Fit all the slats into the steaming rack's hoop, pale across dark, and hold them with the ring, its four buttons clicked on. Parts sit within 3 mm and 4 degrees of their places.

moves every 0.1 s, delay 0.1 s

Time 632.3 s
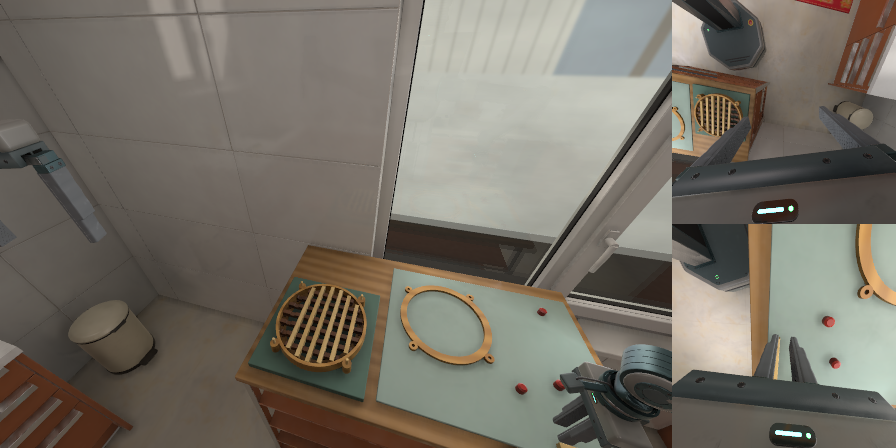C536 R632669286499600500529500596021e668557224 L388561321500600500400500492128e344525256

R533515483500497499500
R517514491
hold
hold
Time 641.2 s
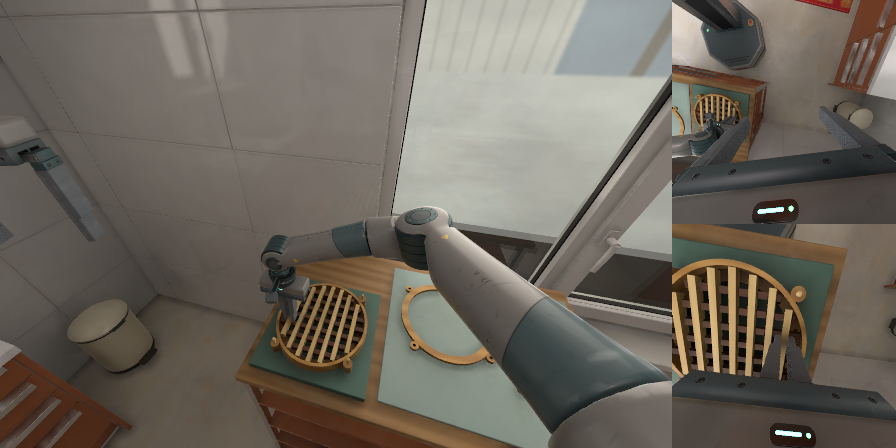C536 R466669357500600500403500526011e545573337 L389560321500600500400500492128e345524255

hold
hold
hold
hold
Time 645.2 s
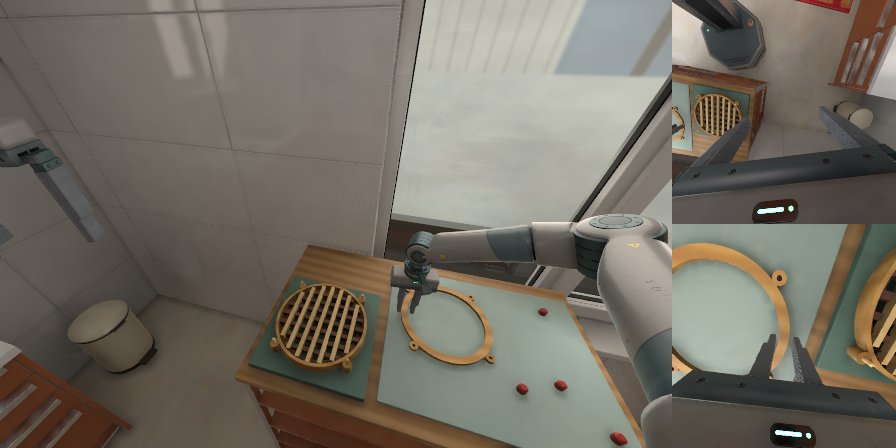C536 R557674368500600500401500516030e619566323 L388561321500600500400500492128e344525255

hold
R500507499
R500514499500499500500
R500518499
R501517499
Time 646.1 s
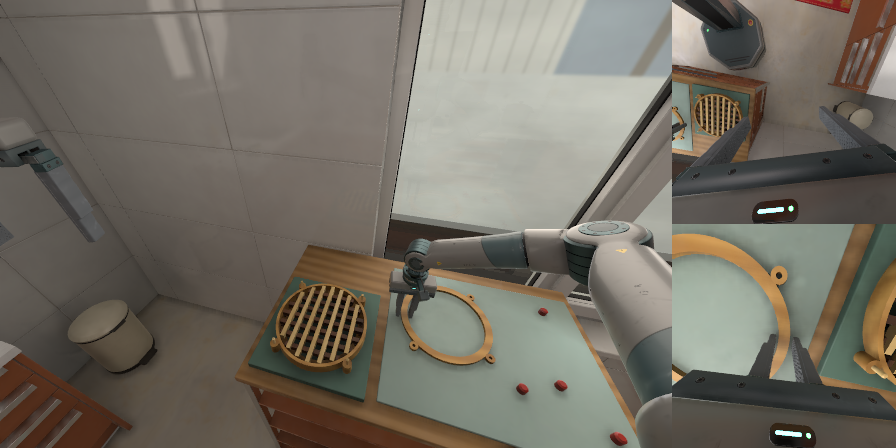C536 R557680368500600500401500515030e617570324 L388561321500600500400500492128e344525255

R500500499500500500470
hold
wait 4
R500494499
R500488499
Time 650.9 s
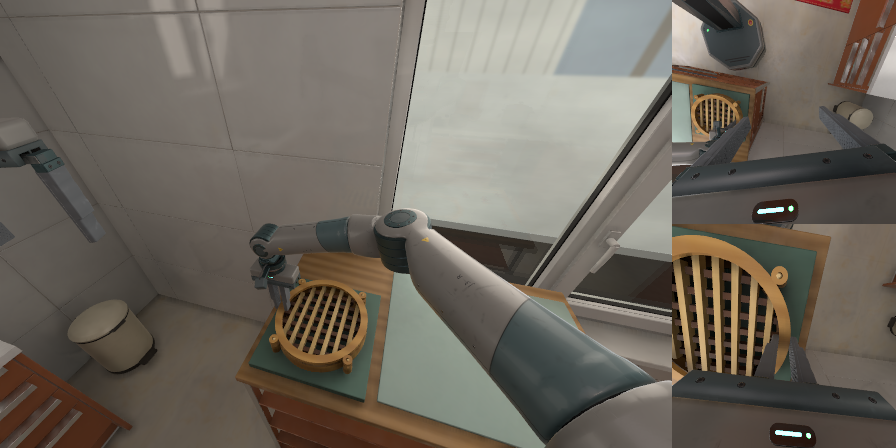C536 R460667364502600499403502525020e534573335 L389561321500600500400500492128e345524255

R501506499
R501506499
hold
hold
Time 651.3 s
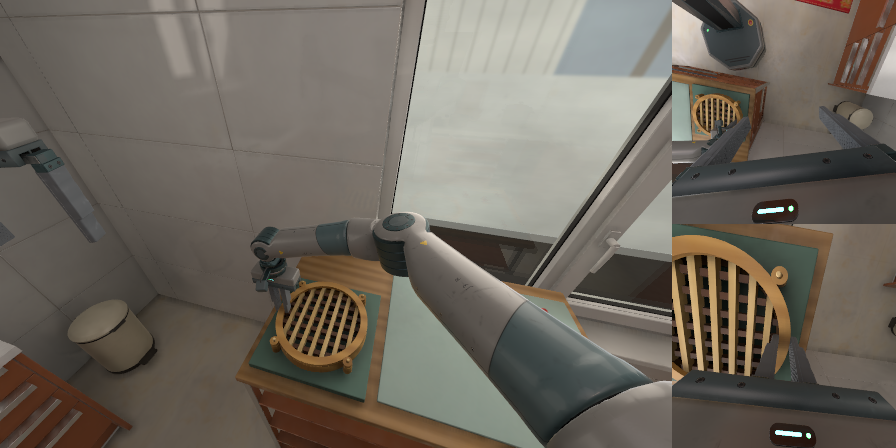C536 R460669364502600499403502525020e534574335 L389561321500600500400500492128e345525255

hold
hold
R501500499500500500511
hold
hold
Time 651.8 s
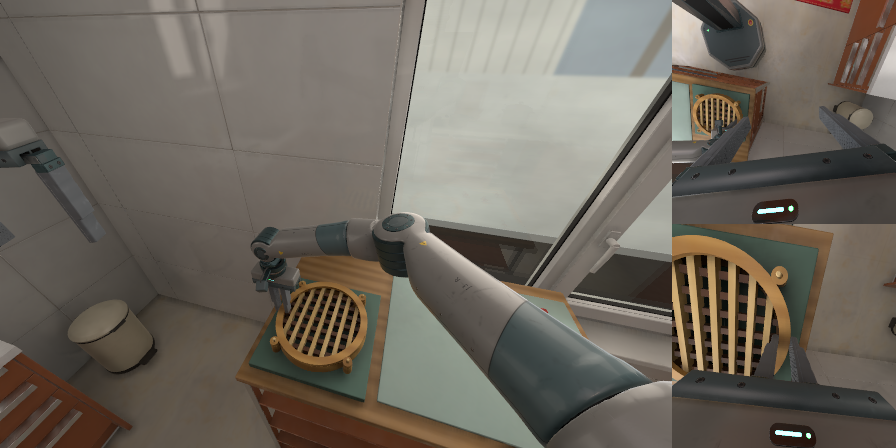C536 R460669364502600499403502525031e534574335 L389561321500600500400500492128e345525255

hold
R502495498
R504485498
R512477495501501500500
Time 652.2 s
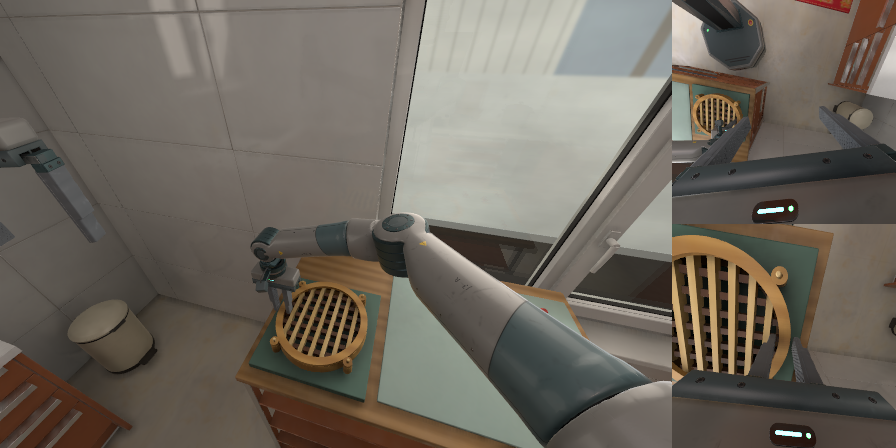C536 R460668364502600499403502525031e534573335 L389561321500600500400500492128e345524255

R531477490501502500500e535479511
R552484483500504500500e555480513
R566491479500506500500
R572497476499509500500
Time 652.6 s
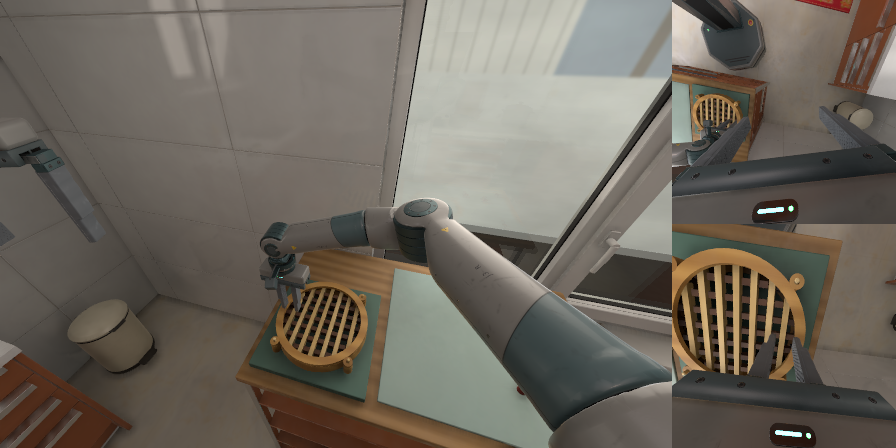C536 R473662361502600500404502529031e550566339 L389561321501600500400500492128e345524255

R573499475499512500500
R573501474499514500500
R572501474499515500500
R573501475499516500500
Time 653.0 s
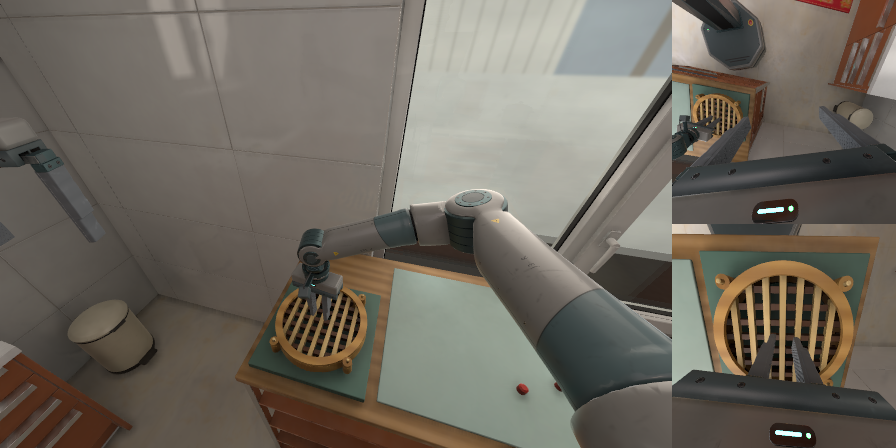C536 R498662352501600500410501544031e573564340 L388561321501600500400500492128e345525255

R574501475499516500500
R574501475499516500500e569495483
R573501475500516500500e568496479
R572501475500516500500e567497475
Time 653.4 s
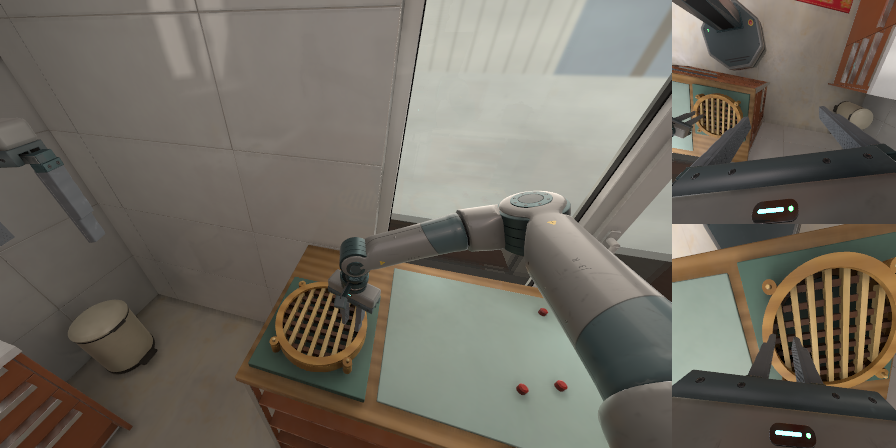C536 R521663345501600500419501559031e596563335 L388561321500600500400500492128e344525255

R572502475500516500500e566498471
R572501476500516500500e565497467
R573501476499516500500e563496463
R573501476499515500500
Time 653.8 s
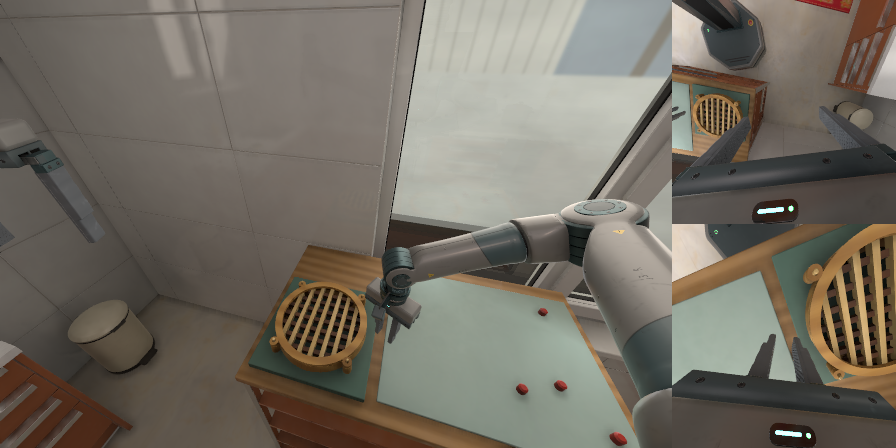C536 R544664338500600499431501573031e618561325 L388561321501600500400500492128e344525255

R573501475500515500500
R573502475500515500500
R572502475500516499500
R572501476500516499500e553496442
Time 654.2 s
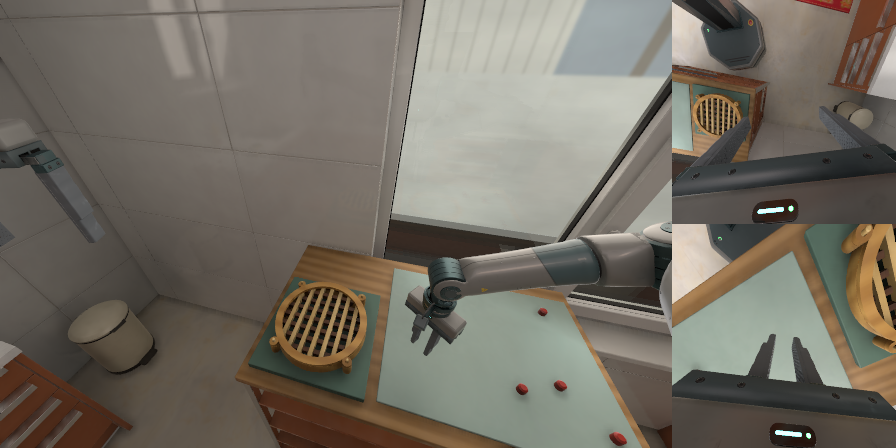C536 R565664331500600500443500582031e639561308 L388561321500600500400500492128e344525255

R572501476500516499500e549495439
R572501475500516500500e545495435
R572501475500516500500e541497432
R572502475500515500500e538496429
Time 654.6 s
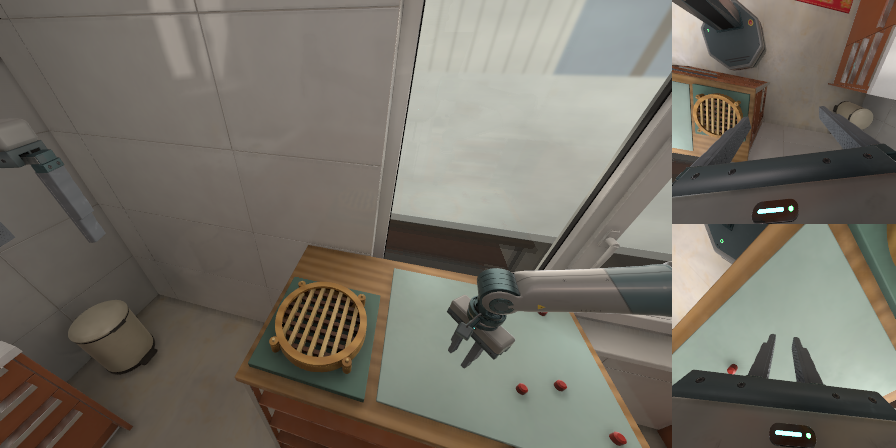C536 R591665323500600500461500592031e655559287 L388561321500600500400500492128e344525255

R572502475500513500500
R571504476500511499500
R569510477500508499500
R560517479500506499500
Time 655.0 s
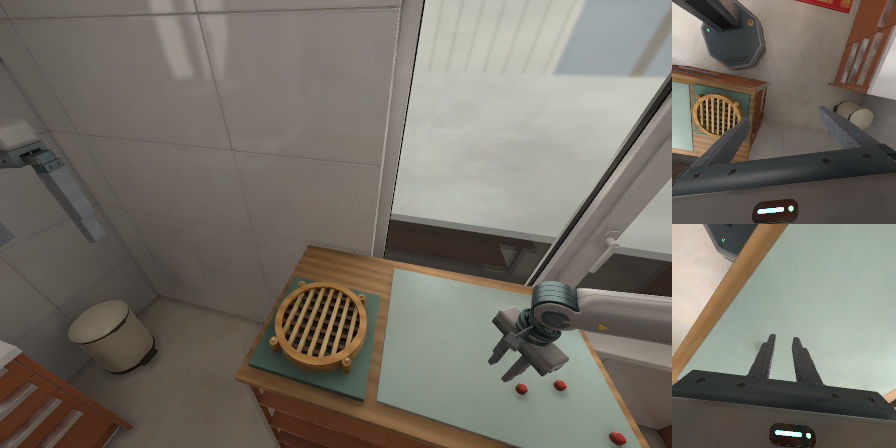C536 R611666317500600500471500596031e664559264 L388561321500600500400500492128e344525256

R542522485
R524521491
R510515496
hold
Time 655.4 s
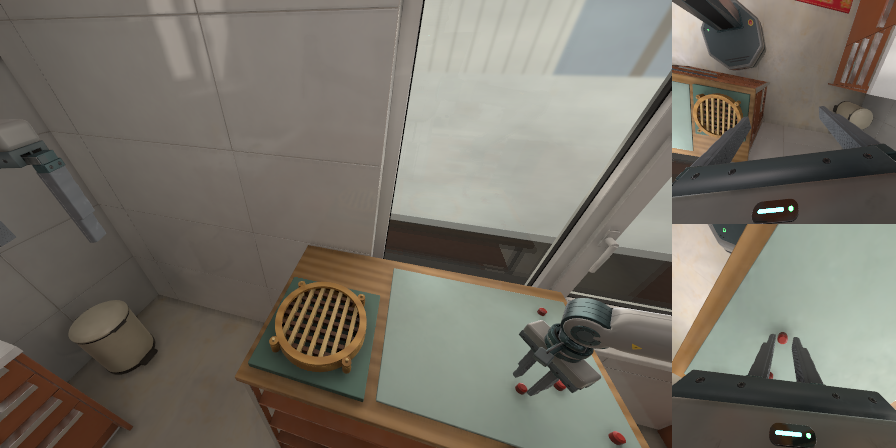C536 R622674314500600500474500596031e666560258 L388561321500600500400500492128e344525256

hold
hold
hold
R500506499
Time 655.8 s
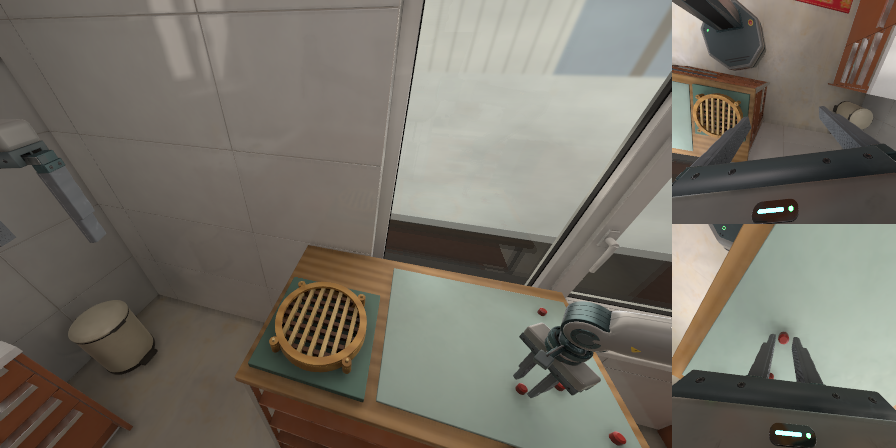C536 R622674314500600500474500596031e666560258 L388561321500600500400500492128e344525256

R500512499
R500515499
R500514499
R500509499
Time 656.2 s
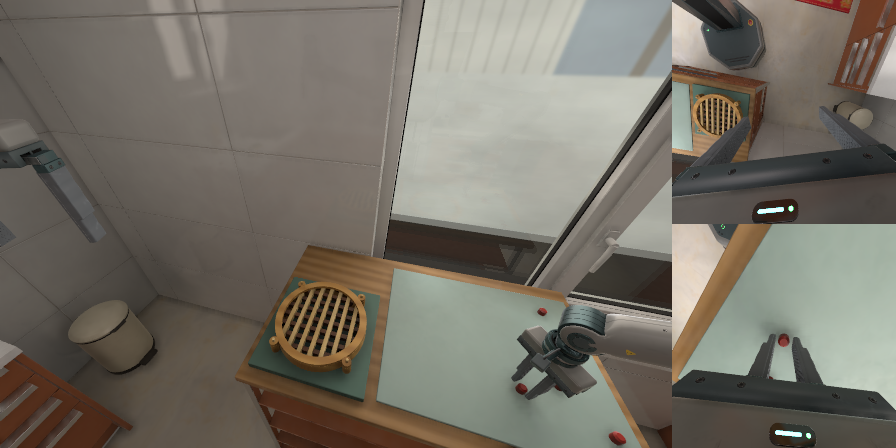C536 R622679313500600499474501596031e665561260 L388561321500600500400500492128e344525256

hold
hold
hold
R500499499501500500469
hold
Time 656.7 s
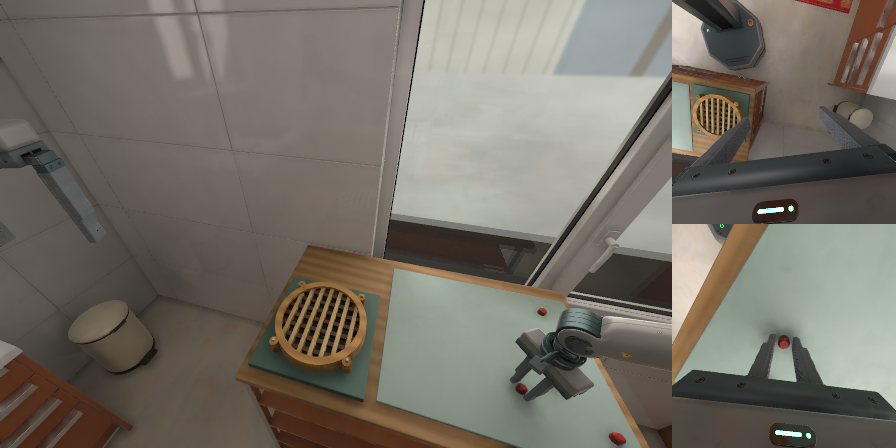C536 R622679313500600500474500596031e665561261 L388561321500600500400500492128e344525256

hold
R500499499500500500500
hold
hold
R499487499
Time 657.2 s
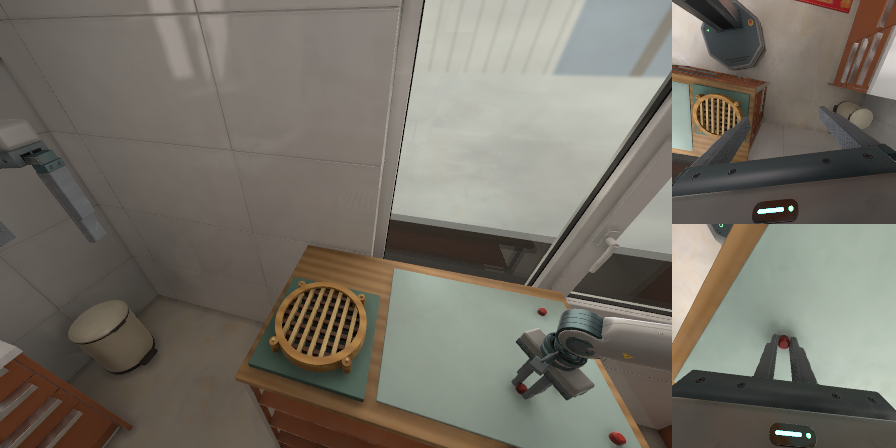C536 R622679313500600500474500596021e665561260 L388561321500600500400500492128e344525256

R494476500
R475471502
R454474504
R436480506
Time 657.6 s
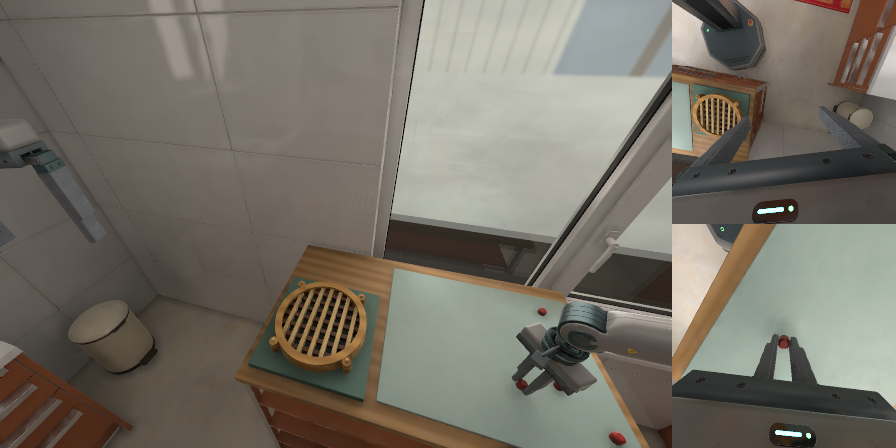C536 R616672314500600500474500596021e665560261 L388561321500600500400500492128e344525256

R429484508
R426486508
R425487508e473506564
R425487507e467505567
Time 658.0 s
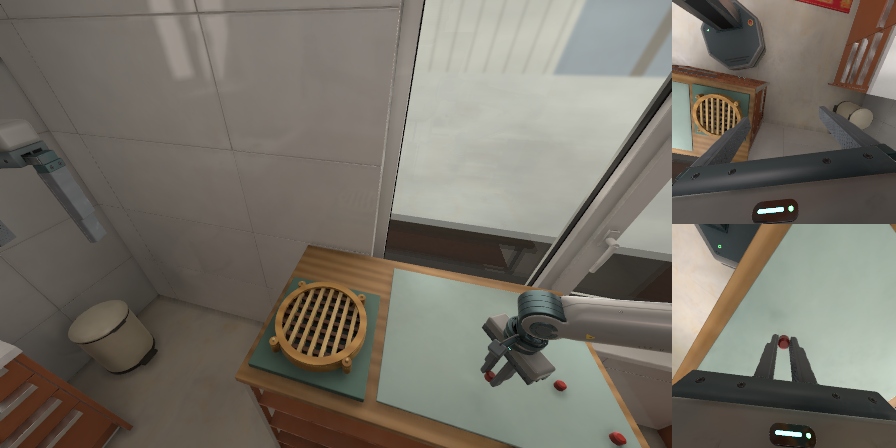C536 R593667316501600500474500596021e659563278 L388561321500600500400500492128e344525256

R425487507e460506569
R425487507e455507568
R425487507e451507566
R425487507e445507564
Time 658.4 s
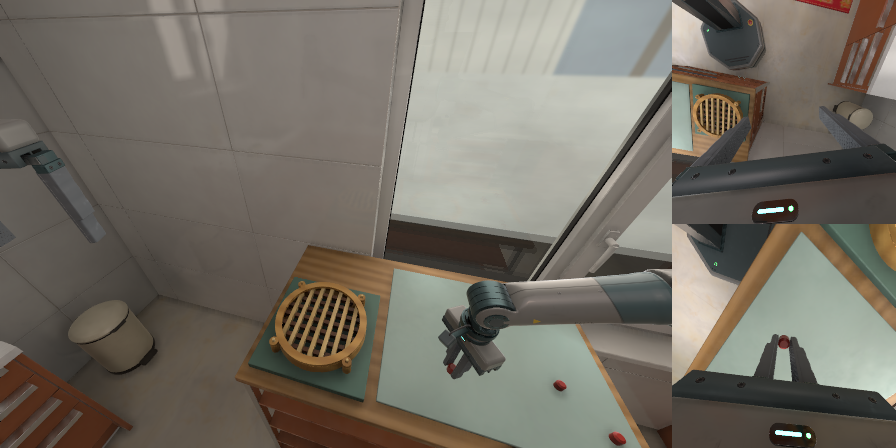C536 R569663319501600500474500596021e645565300 L388561321500600500400500492128e344525255

R425487507e441505561
R425487507
R425487507
R425487507
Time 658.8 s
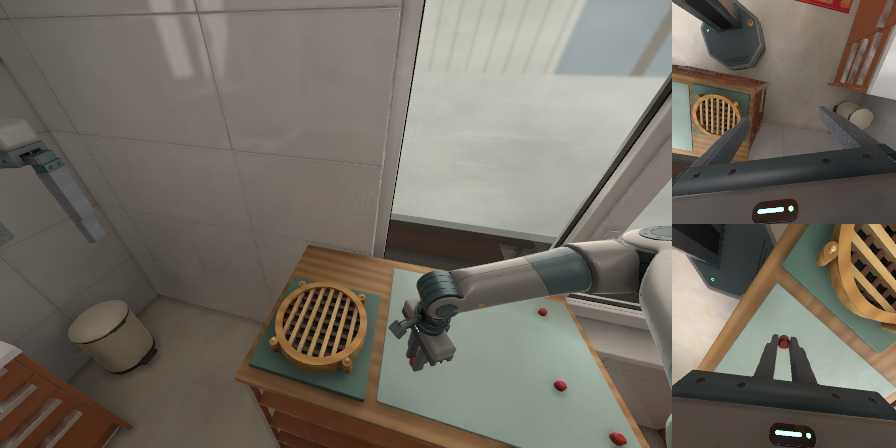C536 R545659321501600500474500596021e625566319 L388561321500600500400500492128e344525255

R426488507e430501543
R427490507500500501500
R431493506
R447502505
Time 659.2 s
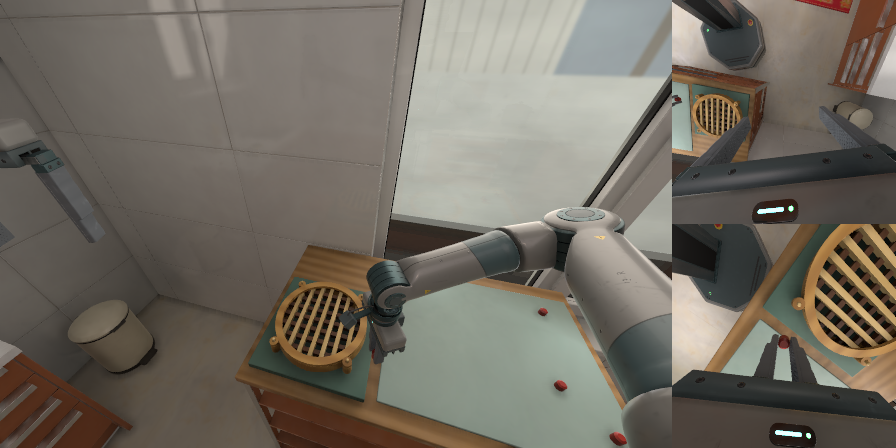C536 R519656324501600500474500596021e602567332 L388561321500600500400500492128e344525255

R466509502
R484511500
hold
hold
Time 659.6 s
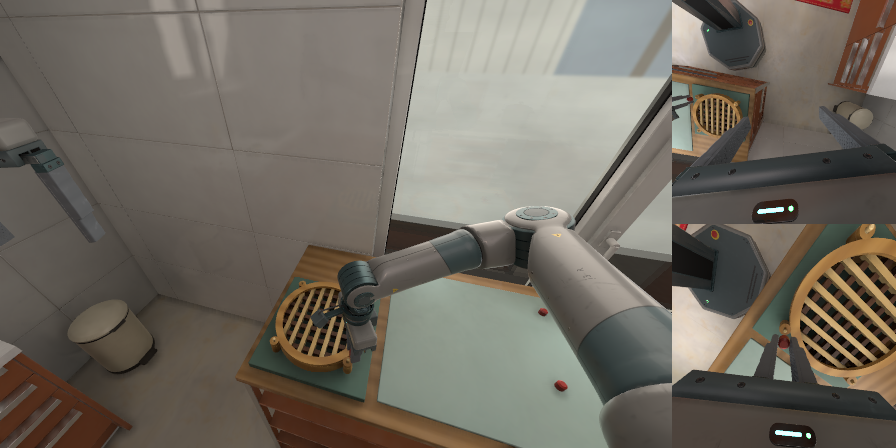C536 R512659324500600500474500596021e594570335 L388561321500600500400500492128e344525255

hold
hold
hold
R499500499
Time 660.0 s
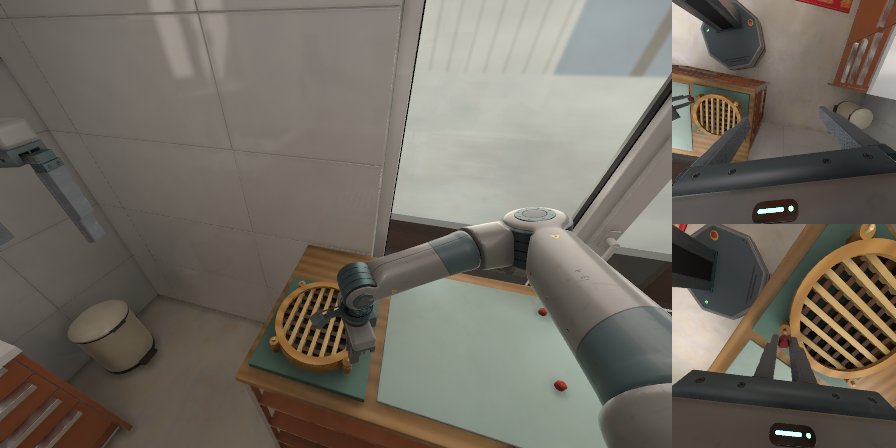C536 R512659324500600500474500596021e594570335 L388561321500600500400500492128e344525255

R497502498
R496503498
R495503497
R494503497
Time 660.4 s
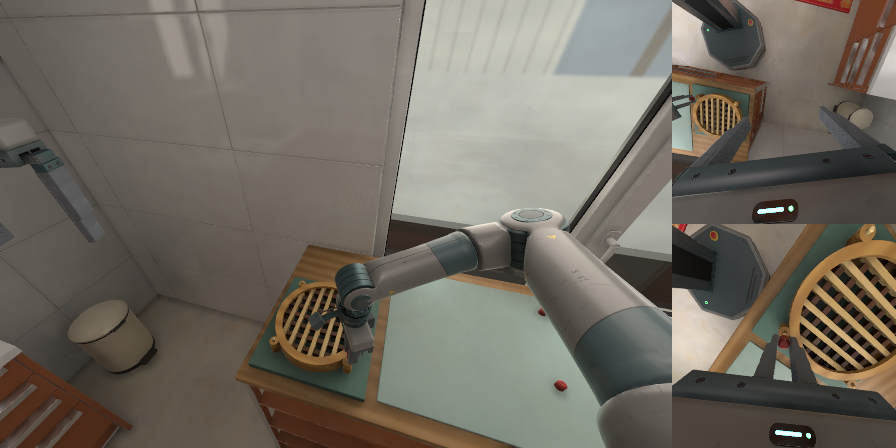C536 R510660324500600500474500596021e592571335 L388561321500600500400500492128e344525255

R494503497
R496504498
R498505498
R500507498
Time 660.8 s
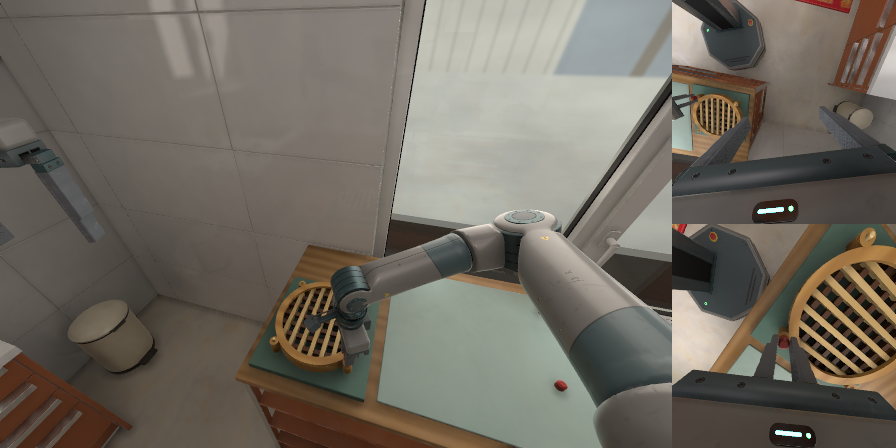C536 R509661324500600500474500596021e590572335 L388561321500600500400500492128e344525255

R501507499
R501507499
R501507499
R501507499
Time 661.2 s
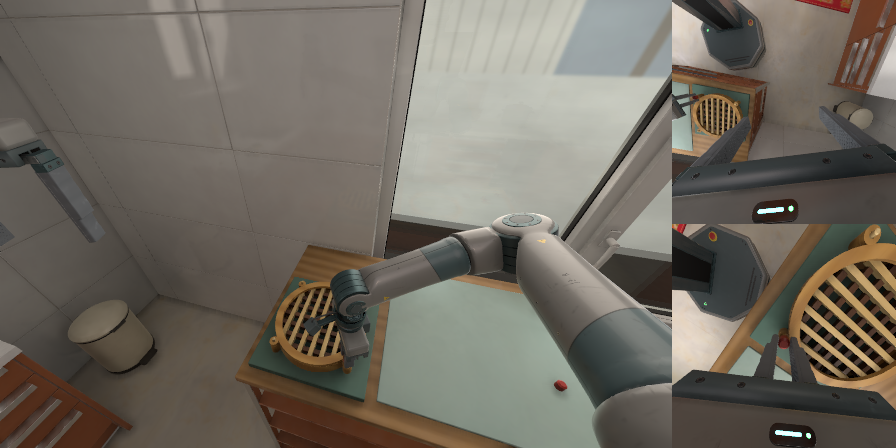C536 R509664324500600500474500596021e590574335 L388561321500600500400500492128e344525255

R501507499
R501507499
R501508499
hold
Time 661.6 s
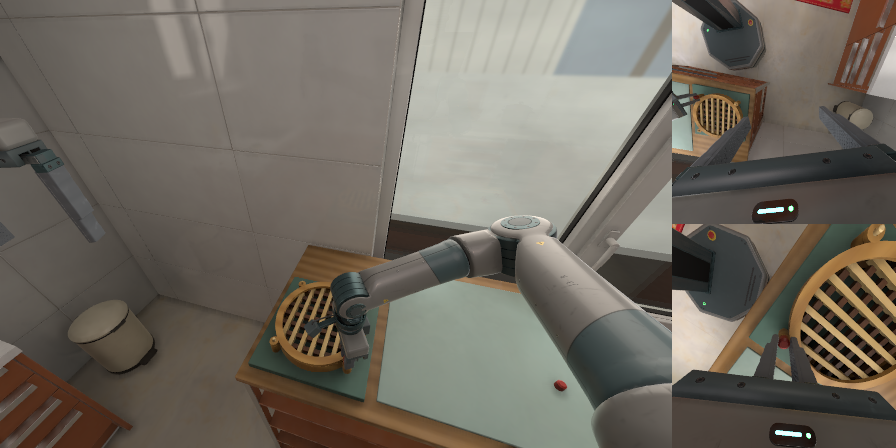C536 R509665324500600500474500596021e590575335 L388561321500600500400500492128e344525256

hold
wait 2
R500500499
R500497500
hold
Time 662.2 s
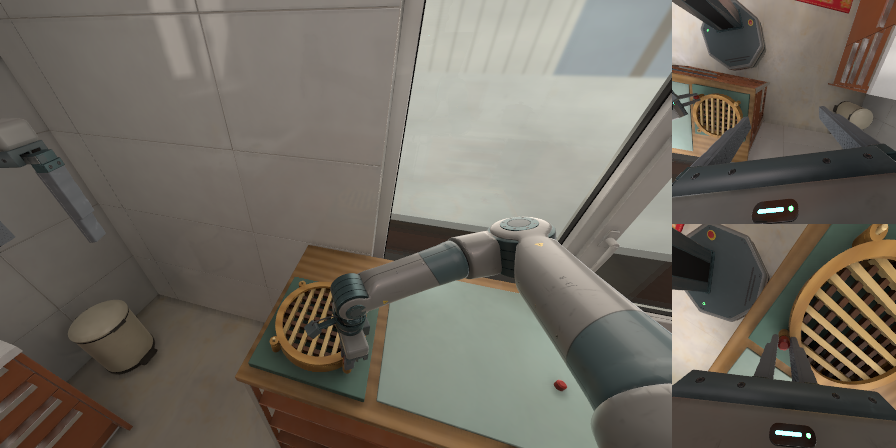C536 R509666324500600500474500596021e590576335 L388561321500600500400500492128e344525256

hold
hold
R501499499
hold
hold
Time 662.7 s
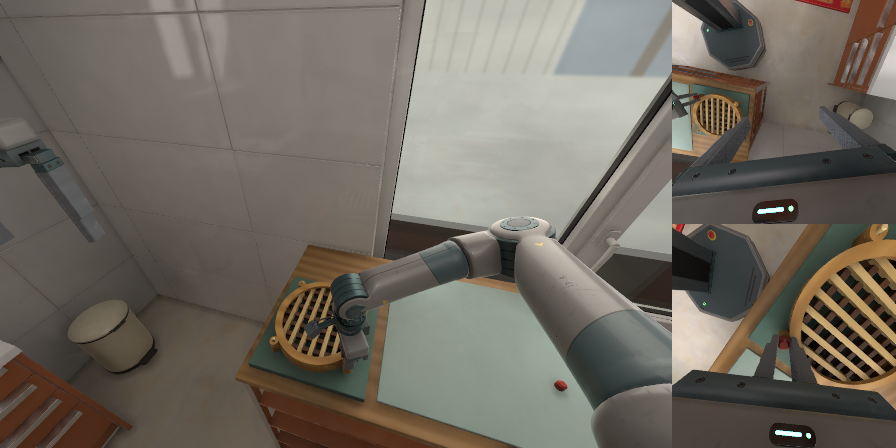C536 R509666323500600500474500596021e590576335 L388561321500600500400500492128e344525255

hold
R501499499500500500510
hold
hold
hold
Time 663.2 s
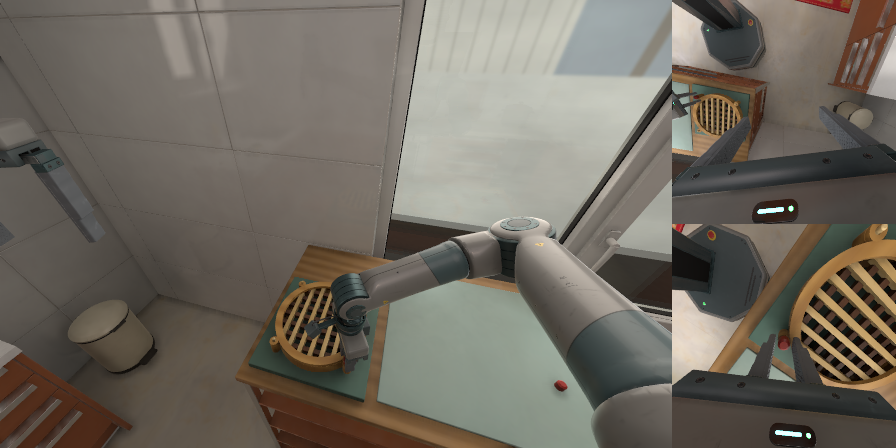C536 R509666323500600500474500596031e590576335 L388561321500600500400500492128e344525255

R501499499
R502490499
R505478499
R521475498500501500500
R542481497500502500500
R560491496500504500500
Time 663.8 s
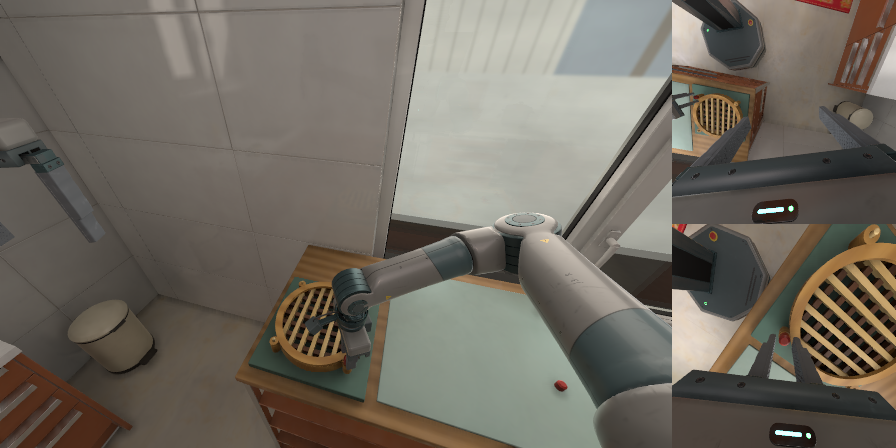C536 R514660323501600500474500597031e596571334 L388561321501600500400501492128e345525255

R570499495500505501500e568491471
R573503494500507500500
R573505494500508500500
R572504494500509500500
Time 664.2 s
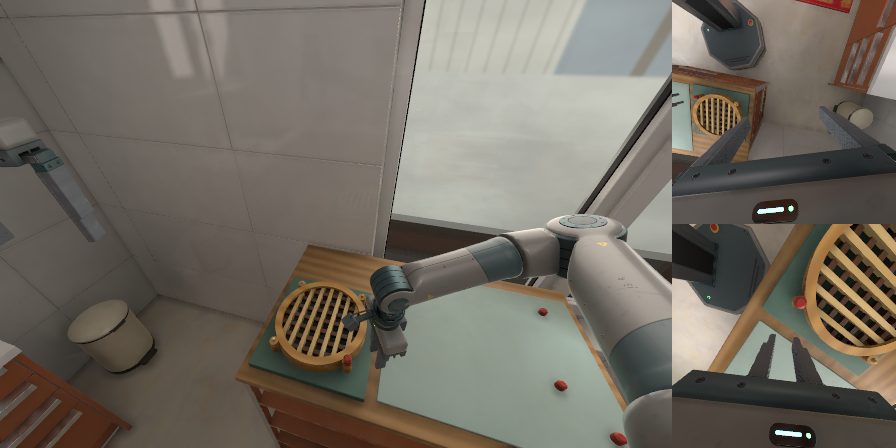C536 R533659322500600500480500598031e618569324 L388561321500600500400500492128e344525255

R572505494500509500500
R573505494500509499500e560490449
R573505494500509499500
R573505494500509499500
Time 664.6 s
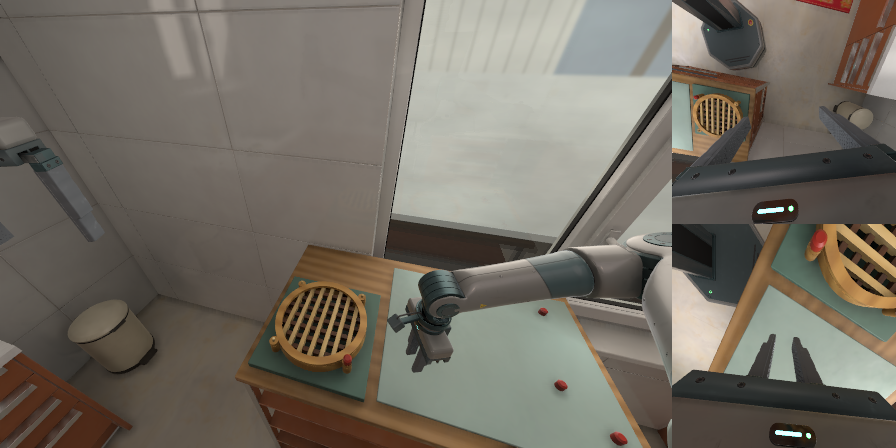C536 R559661321500600500491500600031e639566307 L388561321500600500400500492128e344525255

R572505494500509500500
R572505494500509500500
R572505494500509499500
R573505494500510499500e533490440
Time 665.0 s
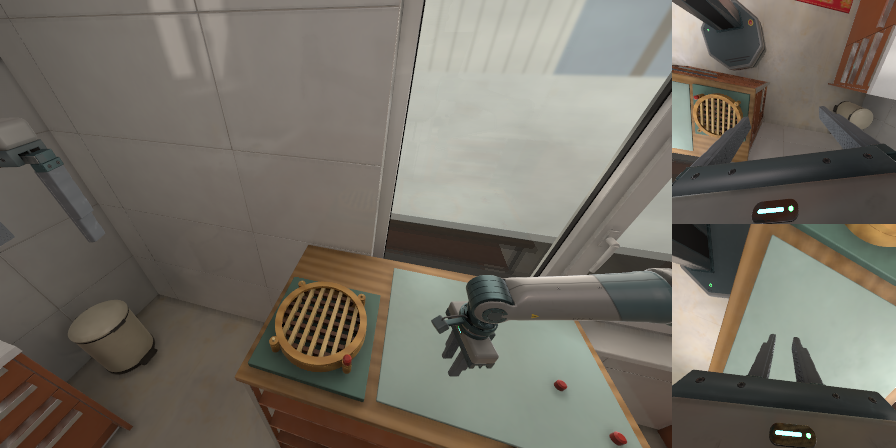C536 R582663320499600500501500600031e654564287 L388561321500600500400500492128e344525255

R573505494500510499500e529489441
R572505494500510500500e524490443
R572505494500509500500e520492446
R572505494500509500500e516493450
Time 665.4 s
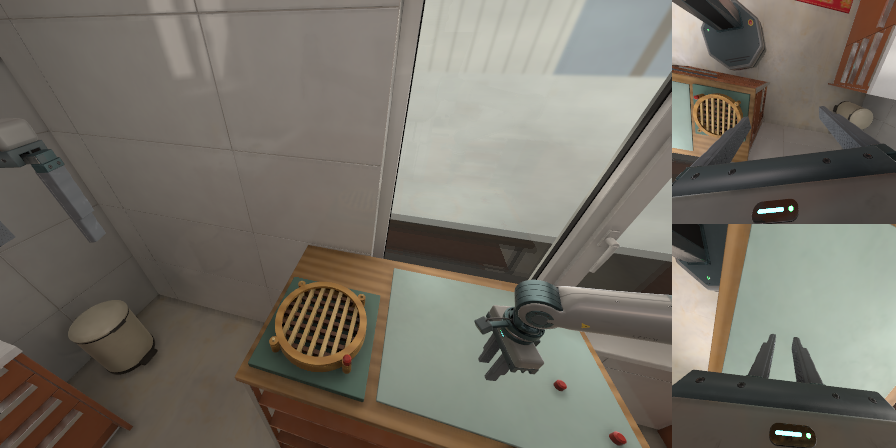C536 R603665319500600500511500599031e663561268 L388561321500600500400500492128e344525256

R572505494500509499500
R572505494500509499500
R572504494501508499500
R570506494501506499500
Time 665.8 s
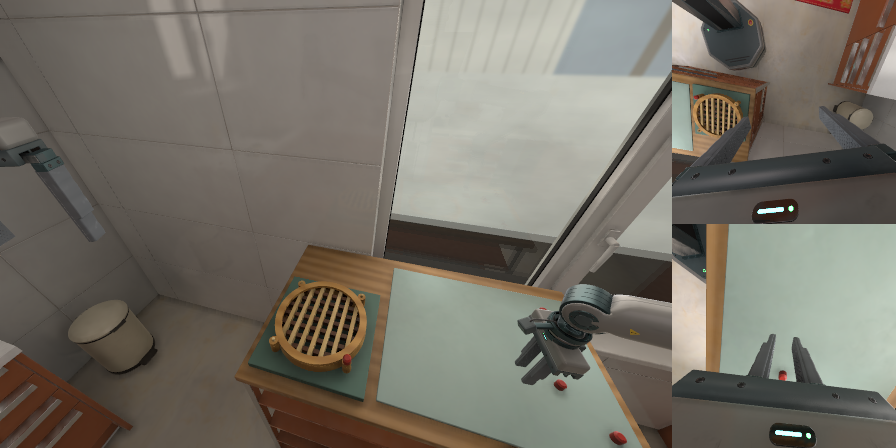C536 R626667318500600499521501598031e667559253 L388561321500600500400500492128e344525256

R567510494500504499500
R552514495
R534517497
R517514498
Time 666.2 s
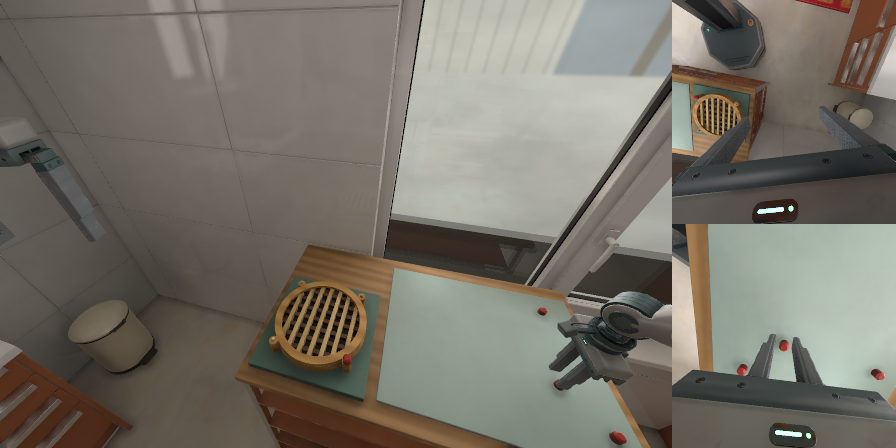C536 R646671316500600499525501597031e668558248 L388561321500600500400500492128e344525256

hold
hold
hold
hold
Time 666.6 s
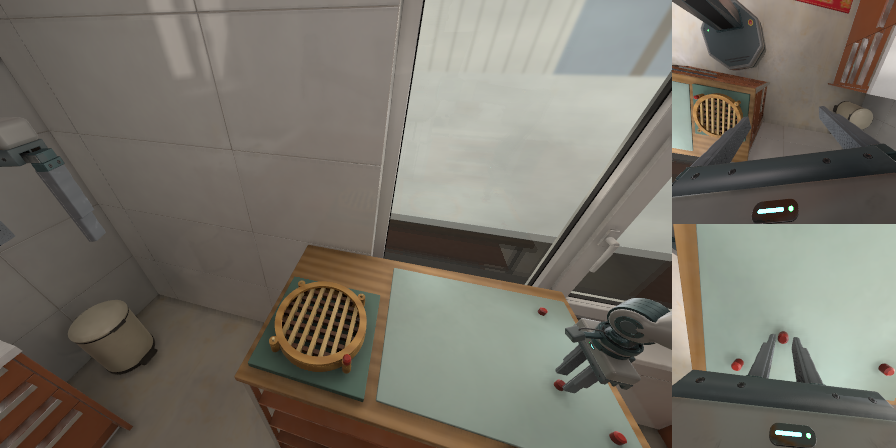C536 R649674316500600500525500597031e668559248 L388561321500600500400500492128e344525256

hold
hold
R498499499
hold
hold
